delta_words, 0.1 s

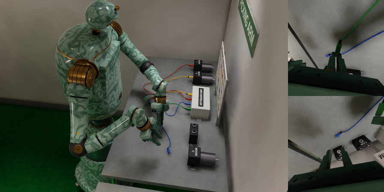R 63 1005 920, 54 84 3, 27 -21 94, 30. L 78 1038 1077, 0 90 -44, 64 34 69, 7. Base. Camera 1932, -1 62 79, 100 1 0

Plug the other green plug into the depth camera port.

R right 5 up 1 away 64 tipaway 13 ccw 2 tipright 2 L right 19 up 4 away 15 tipnear 6 ccw 11 tipleft 9 close 7 B500500500
